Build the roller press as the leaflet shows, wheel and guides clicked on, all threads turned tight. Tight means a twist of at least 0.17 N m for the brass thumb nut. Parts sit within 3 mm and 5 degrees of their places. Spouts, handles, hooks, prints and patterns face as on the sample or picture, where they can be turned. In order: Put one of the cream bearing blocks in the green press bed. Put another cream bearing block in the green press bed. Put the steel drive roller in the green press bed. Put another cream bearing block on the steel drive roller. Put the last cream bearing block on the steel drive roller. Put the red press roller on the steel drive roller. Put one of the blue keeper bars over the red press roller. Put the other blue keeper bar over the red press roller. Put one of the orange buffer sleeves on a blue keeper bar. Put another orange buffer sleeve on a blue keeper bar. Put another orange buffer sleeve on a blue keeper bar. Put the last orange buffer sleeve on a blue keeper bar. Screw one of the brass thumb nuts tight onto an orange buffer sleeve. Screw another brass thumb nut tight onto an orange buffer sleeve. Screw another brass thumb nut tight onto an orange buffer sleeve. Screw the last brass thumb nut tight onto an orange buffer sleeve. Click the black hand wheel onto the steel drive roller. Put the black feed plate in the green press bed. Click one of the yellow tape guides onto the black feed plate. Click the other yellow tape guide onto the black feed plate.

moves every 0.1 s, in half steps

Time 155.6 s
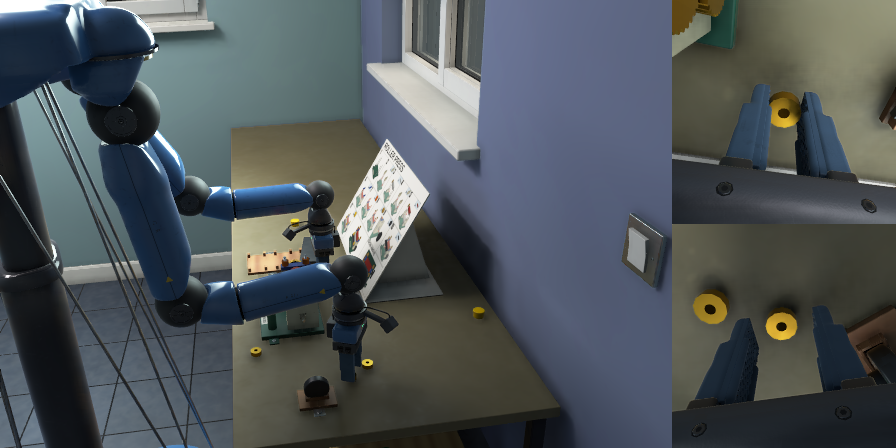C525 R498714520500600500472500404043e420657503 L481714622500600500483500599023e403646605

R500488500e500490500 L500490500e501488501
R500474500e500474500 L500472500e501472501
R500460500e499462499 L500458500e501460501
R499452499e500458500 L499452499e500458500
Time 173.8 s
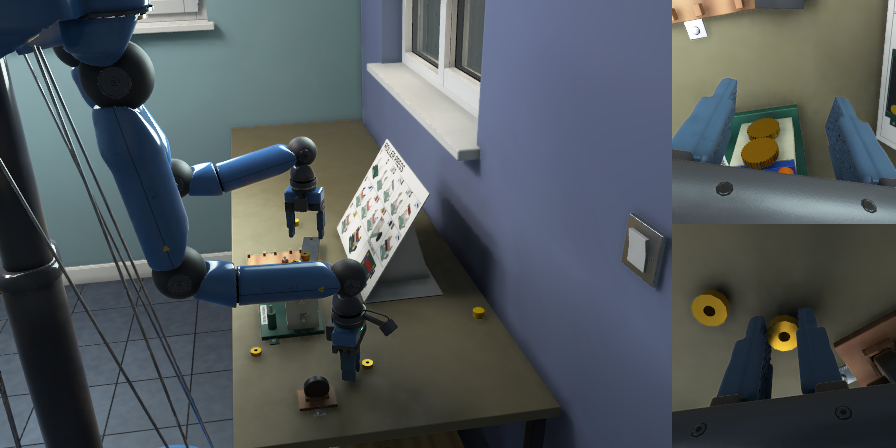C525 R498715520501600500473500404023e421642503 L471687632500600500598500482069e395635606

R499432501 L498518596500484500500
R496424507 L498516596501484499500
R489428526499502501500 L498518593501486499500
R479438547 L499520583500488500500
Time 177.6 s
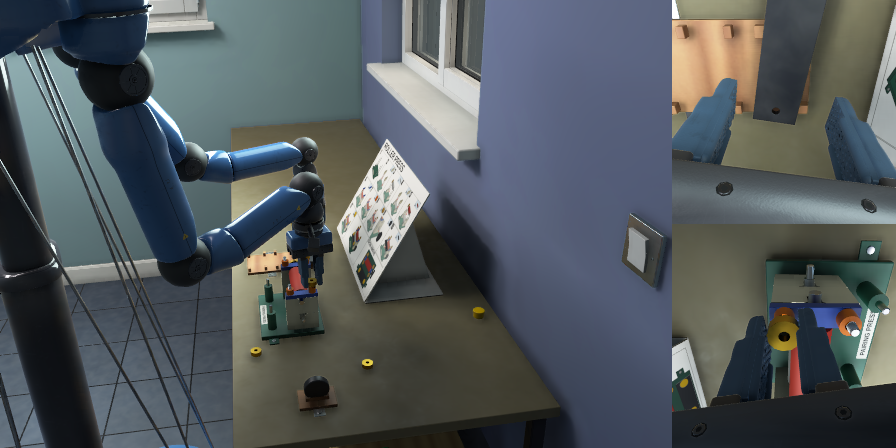C525 R477688568500600499404500472023e421641513 L471696658500600501600500496069e401629619

R500504500500512500500
R501504501500470500500
R501504501500436500500
R500500500500422500500
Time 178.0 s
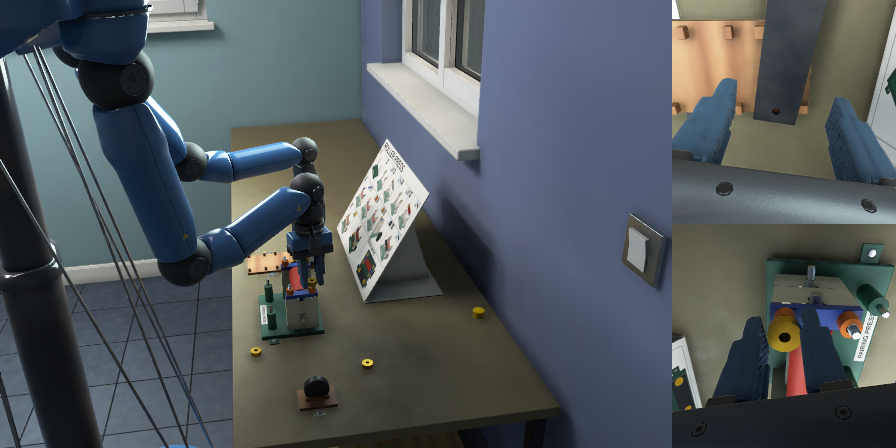C525 R477689569500600499410500455027e421641513 L471696658500600500600500496069e401629619

R499498499500422500500
R499498499500422500500
R500498500500426500500
R500500500500454500500
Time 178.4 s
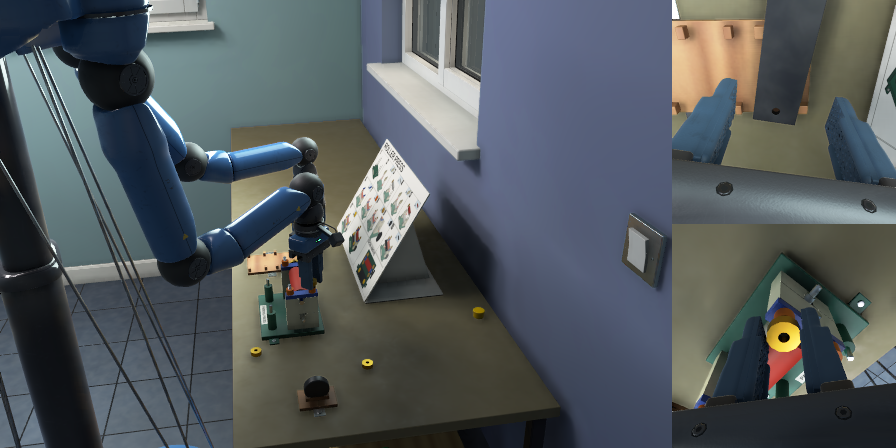C525 R477689568500600499451500413027e421641513 L471696658500600500600500496069e401629619

R501500499
R511498491500498500500
R523496486
R520498494
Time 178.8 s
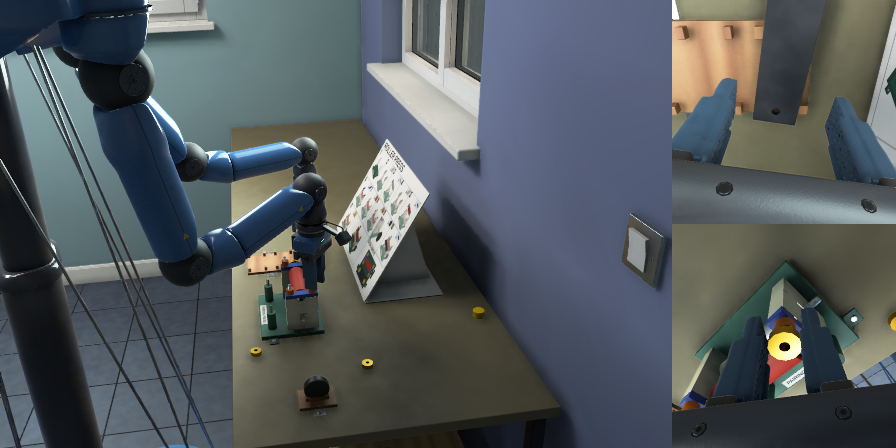C525 R479688567500600499457500410027e422641513 L471696658500600500600500496069e401629619

R509500506
R490500513
R473498516
R466498520
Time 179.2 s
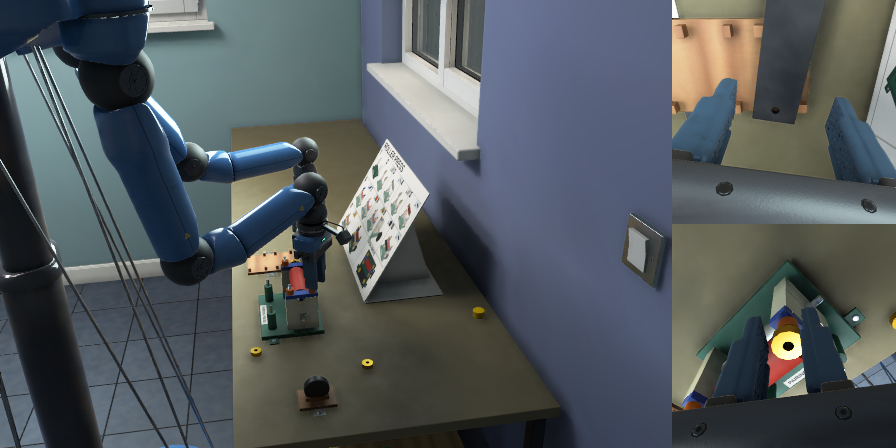C525 R479688568500600499457499410027e422641513 L471696658500600501600500496069e401629619

R468500519
R477500509
R490500496
R510500487
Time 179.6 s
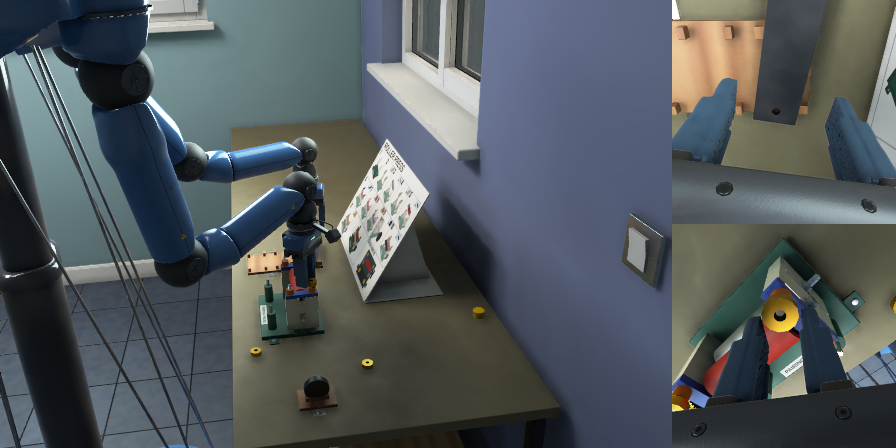C525 R473688570500600499457499410027e420642512 L471696658500600500600500496069e401629619

R527500484
R532500481
R531498486
R521498496
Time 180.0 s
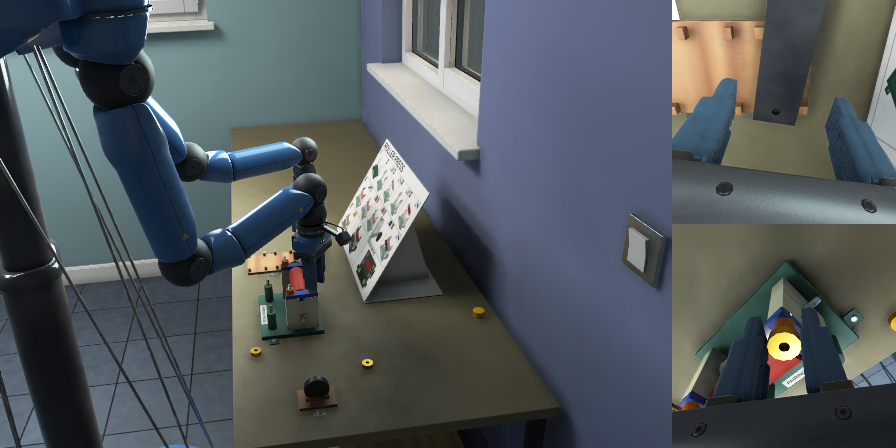C525 R480688567500600500457500410027e422641513 L471696658500600500600500496069e401629619

R507500507
R490500513
R473500516
R466500520
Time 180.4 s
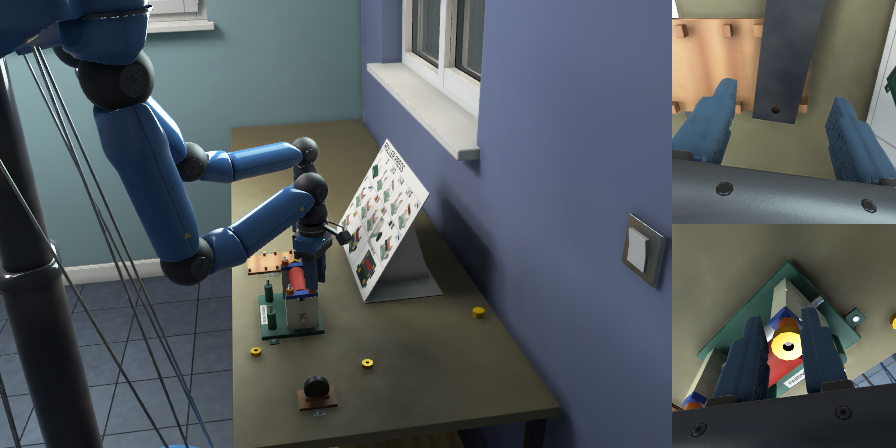C525 R478689568500600499457499410027e422641513 L471696658500600501600500496069e401629619

R468500519
R477500509
R490500496
R510500487
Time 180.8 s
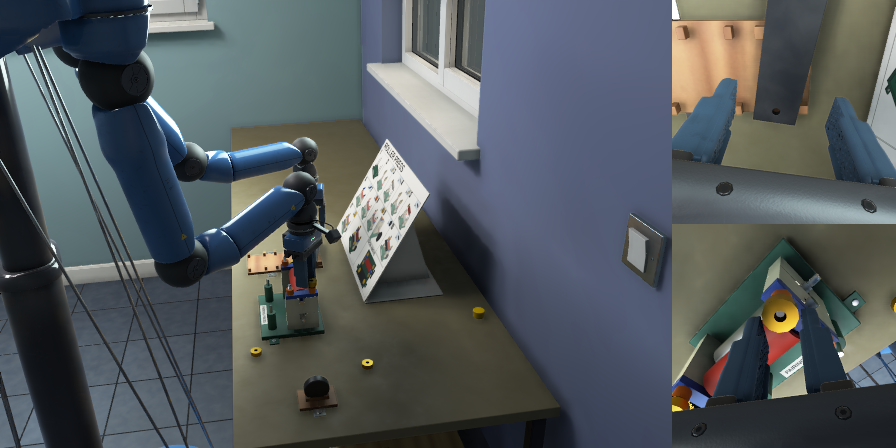C525 R473689570500600499457499410027e420642512 L471696658500600500600500496069e401629619

R525498486
R531498483
R532500484
R523500494
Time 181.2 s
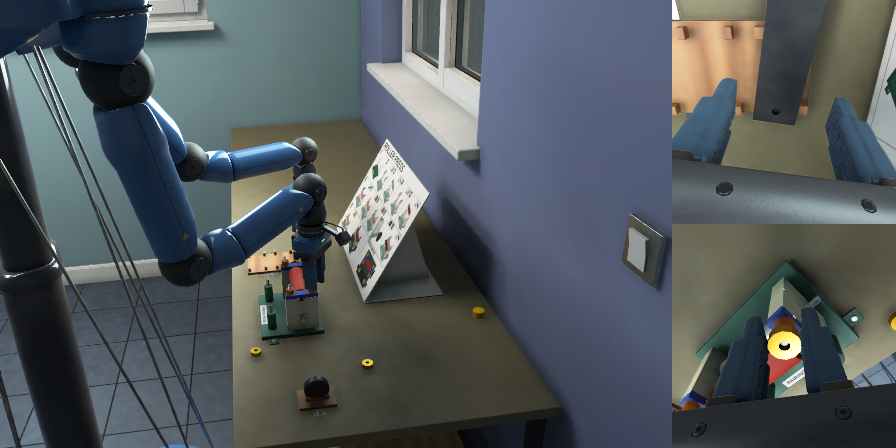C525 R479689567500600500457500410027e422641513 L471696658500600500600500496069e401629619

R507500507
R489500514
R473500516
R466500520
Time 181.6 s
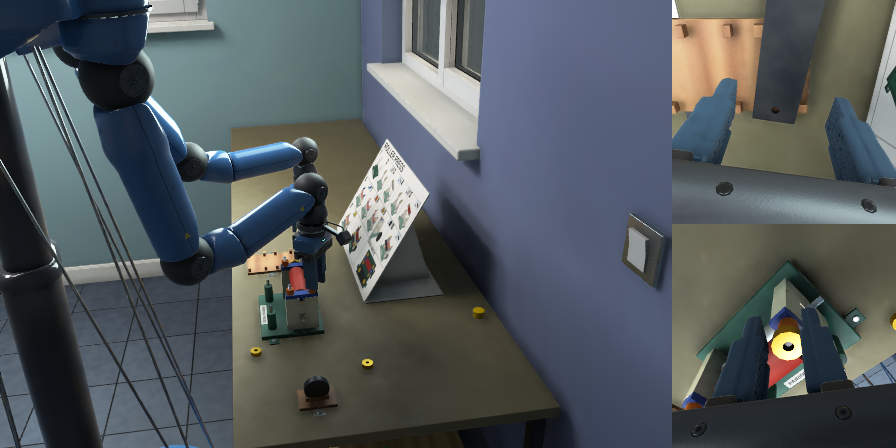C525 R479689568500600499457499410027e422641513 L471696658500600501600500496069e401629619

R468500519
R477500509
R490500496
R508500489
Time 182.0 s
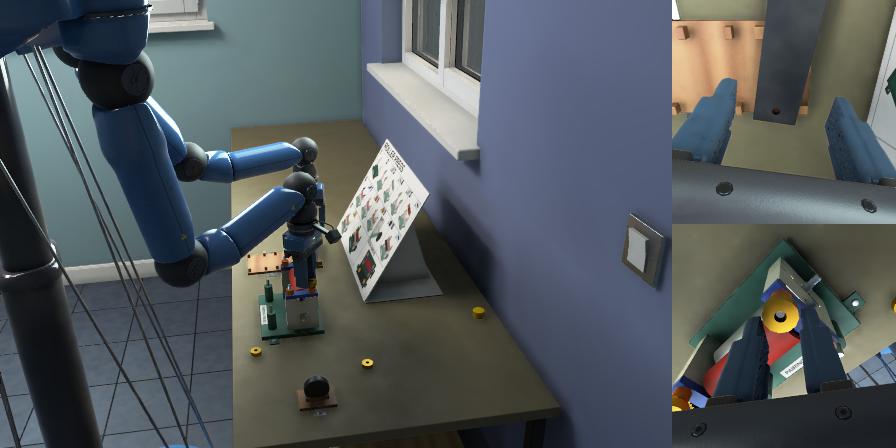C525 R473689570500600499457499410027e420642512 L471696658500600500600500496069e401629619

R524498484
R531498483
R532500484
R523500494
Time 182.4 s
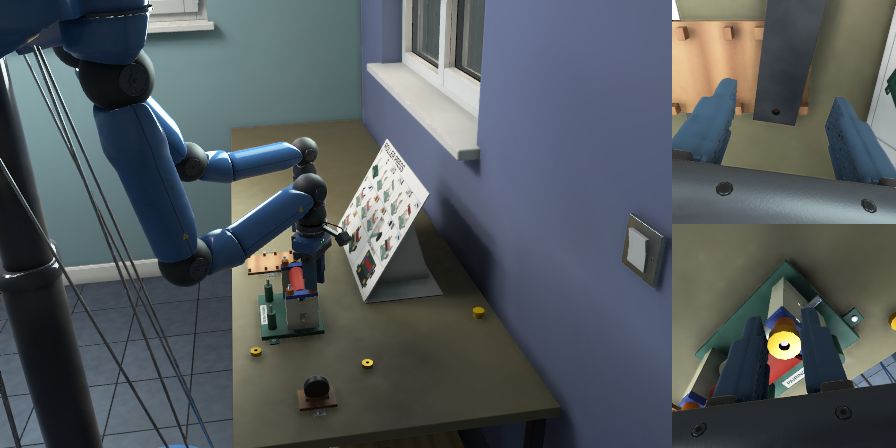C525 R479689567500600500457500410027e422641513 L471696658500600500600500496069e401629619

R509500506
R490498513
R473498516
R466498520
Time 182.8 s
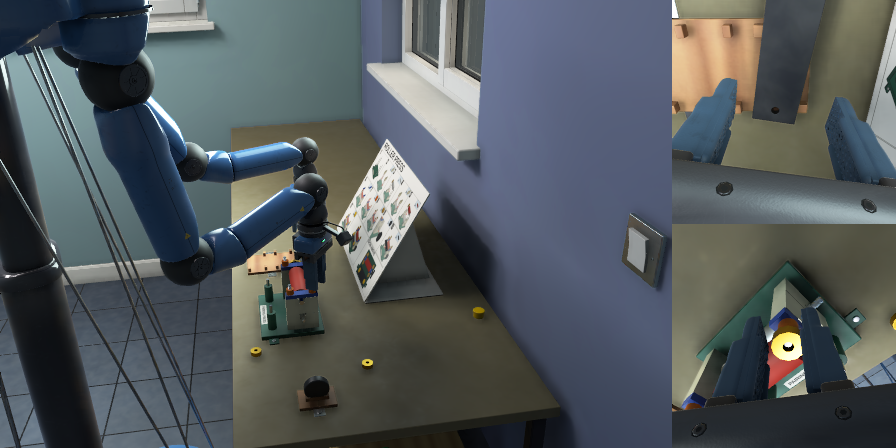C525 R478689568500600499457499410027e422641513 L471696658500600501600500496069e401629619

R468500519
R476500507
R489500497
R508500489
